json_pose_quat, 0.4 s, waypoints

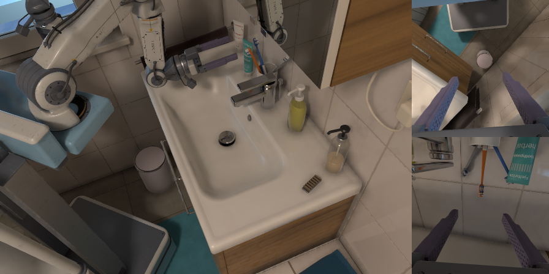R 698 -478 191, 58 -80 15, 81 59 2, 80. L 488 -8 212, 0 0 -100, 0 100 0, 80. Camera -80 -827 814, 54 34 -77, 41 -91 -12
{"right": {"position": [0.698, -0.478, 0.191], "rotation": [0.679, 0.303, 0.576, -0.340], "gripper": 0.080}, "left": {"position": [0.488, -0.008, 0.212], "rotation": [0.000, 0.000, -1.000, 0.000], "gripper": 0.080}}

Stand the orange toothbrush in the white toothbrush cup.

{"right": {"position": [0.689, -0.465, 0.213], "rotation": [0.680, 0.303, 0.573, -0.341]}}
